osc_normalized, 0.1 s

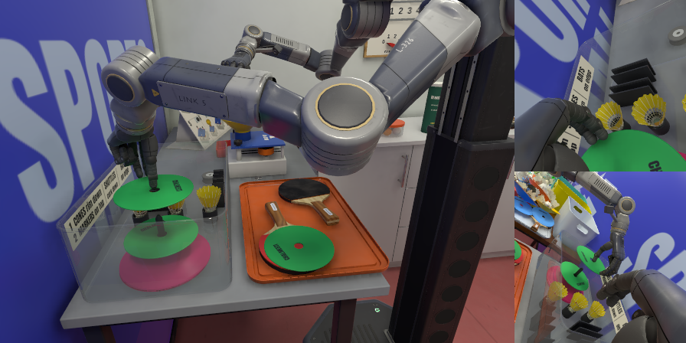R 433 -284 283, 21 31 -93, 30 88 36, 85, tips 15 -4 124, 23 97 125, 7 96 125, -10 40 66, -21 39 60. L 630 76 185, 0 -1 -100, -49 87 0, 49, tips 15 -16 125, 23 -79 126, 6 -82 125, -10 -43 56, -22 -41 51. Base. Camera 450 653 435, -7 -91 -40, -100 9 -3

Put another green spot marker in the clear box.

[0.000, 0.000, 0.000, 0.000, 0.000, 0.000, -0.78, 0.000, 0.000, 0.000, 0.000, 0.000, 0.000, 0.000, 0.000, 0.000, 0.000, 0.000, 0.000, 0.000, 0.000, 0.000, 0.007, 0.007, -0.080, 0.000, 0.000, 0.000, 0.28, 0.000, 0.000, 0.000, 0.000, 0.000, 0.000, 0.000, 0.000, 0.000, 0.000, 0.000, 0.000, 0.000, 0.000, 0.000, 0.000, 0.000, 0.000]
